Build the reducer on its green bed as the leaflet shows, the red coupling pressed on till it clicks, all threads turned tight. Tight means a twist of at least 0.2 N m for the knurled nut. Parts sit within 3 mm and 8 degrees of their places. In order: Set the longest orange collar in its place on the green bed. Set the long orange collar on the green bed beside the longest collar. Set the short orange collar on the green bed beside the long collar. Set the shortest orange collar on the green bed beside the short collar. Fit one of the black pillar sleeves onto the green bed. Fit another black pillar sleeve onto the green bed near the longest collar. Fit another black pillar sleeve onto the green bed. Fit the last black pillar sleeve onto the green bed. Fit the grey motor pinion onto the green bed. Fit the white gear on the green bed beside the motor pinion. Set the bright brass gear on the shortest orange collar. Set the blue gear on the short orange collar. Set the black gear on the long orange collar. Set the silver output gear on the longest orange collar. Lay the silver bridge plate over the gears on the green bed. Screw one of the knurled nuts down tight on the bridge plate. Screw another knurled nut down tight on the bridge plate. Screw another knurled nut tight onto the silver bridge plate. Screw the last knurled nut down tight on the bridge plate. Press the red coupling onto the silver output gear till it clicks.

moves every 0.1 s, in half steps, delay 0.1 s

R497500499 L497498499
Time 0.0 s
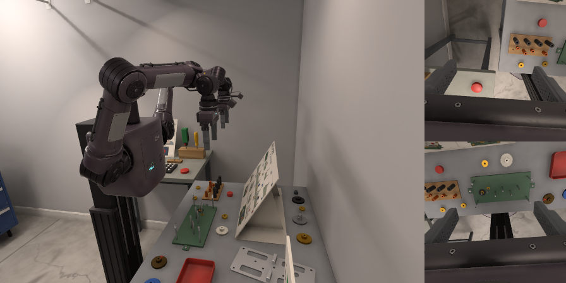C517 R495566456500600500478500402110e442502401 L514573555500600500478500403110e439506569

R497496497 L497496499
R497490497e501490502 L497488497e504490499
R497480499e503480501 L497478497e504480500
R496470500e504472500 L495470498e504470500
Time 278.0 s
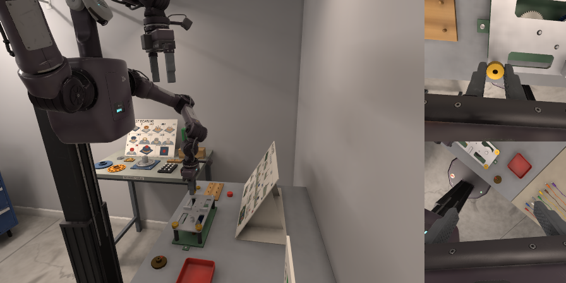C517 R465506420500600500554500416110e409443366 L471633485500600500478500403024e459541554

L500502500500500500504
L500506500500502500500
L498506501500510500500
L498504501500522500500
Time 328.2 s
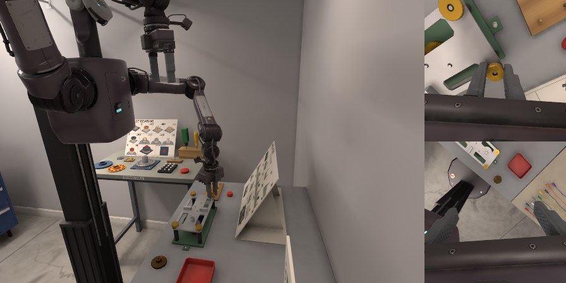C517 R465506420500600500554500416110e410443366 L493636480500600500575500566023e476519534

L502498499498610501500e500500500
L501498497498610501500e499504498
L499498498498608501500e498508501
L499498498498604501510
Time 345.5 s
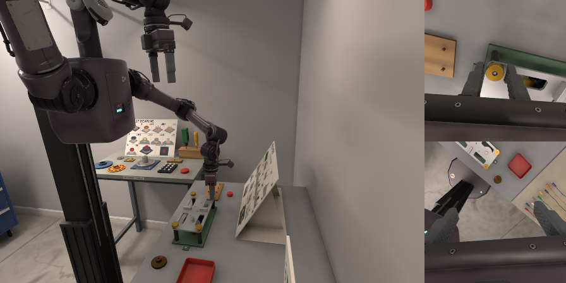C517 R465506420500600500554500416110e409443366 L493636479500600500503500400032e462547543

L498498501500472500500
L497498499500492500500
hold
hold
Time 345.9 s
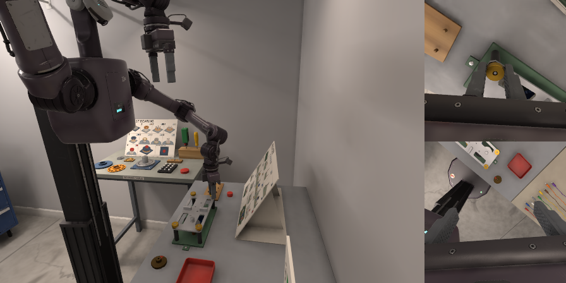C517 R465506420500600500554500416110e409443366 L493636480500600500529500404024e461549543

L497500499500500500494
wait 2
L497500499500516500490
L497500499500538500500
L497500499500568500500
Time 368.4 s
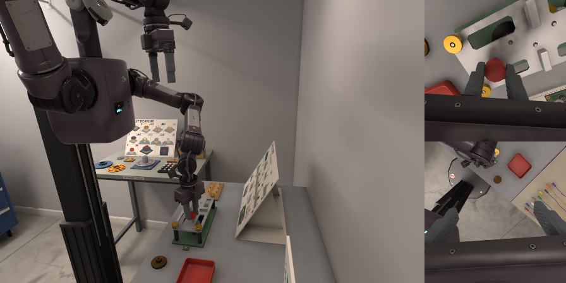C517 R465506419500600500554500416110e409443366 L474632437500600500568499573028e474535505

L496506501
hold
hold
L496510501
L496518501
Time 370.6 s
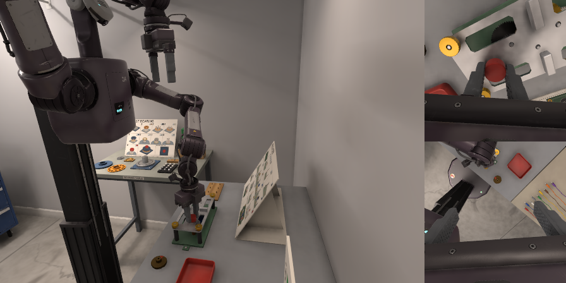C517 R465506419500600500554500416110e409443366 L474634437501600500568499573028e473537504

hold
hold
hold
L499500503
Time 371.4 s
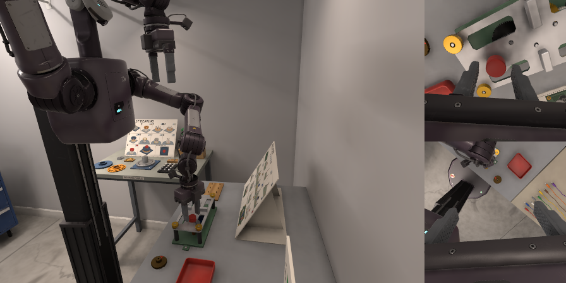C517 R465506419500600500554500416110e409443366 L474630436500600499568500573046e474536505

L499416503e522418495
L496430501e514432498
L497450503e508450499
L497472503e504472499
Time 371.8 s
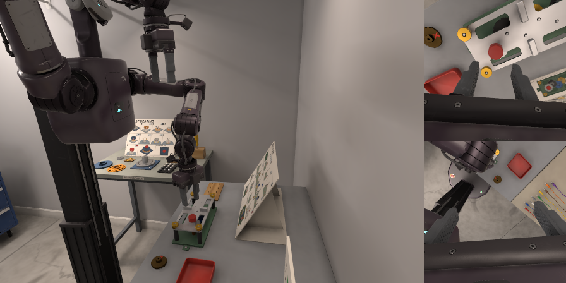C517 R465506419500600500554500416110e409443366 L474614437500600499568500573046e478520505

hold
hold
hold
hold
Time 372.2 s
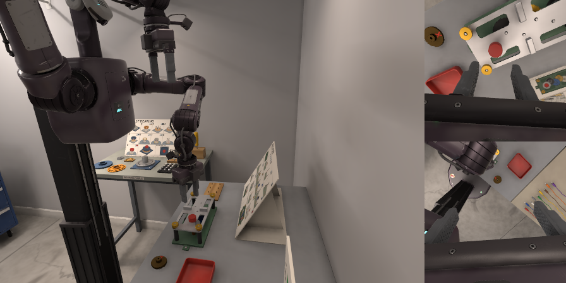C517 R465506419500600500554500416110e410443366 L474612437500600500568500573046e479516505

hold
L497500503
hold
hold
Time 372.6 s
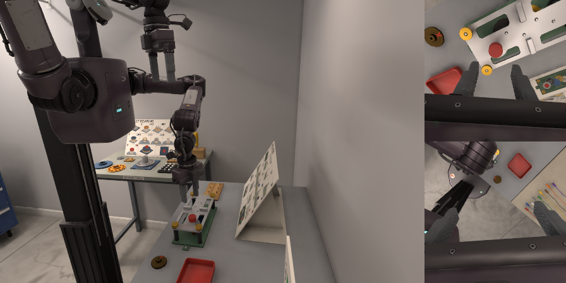C517 R465506419500600500554500416110e410443366 L474612437500600500568500573046e479516505

hold
hold
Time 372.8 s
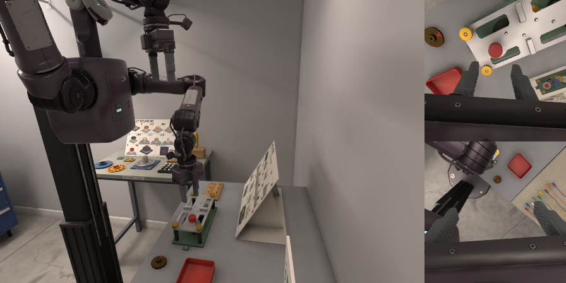C517 R465506419500600500554500416110e410443366 L474612437500600500568500573046e479516505

hold
hold
hold
L499498503
done
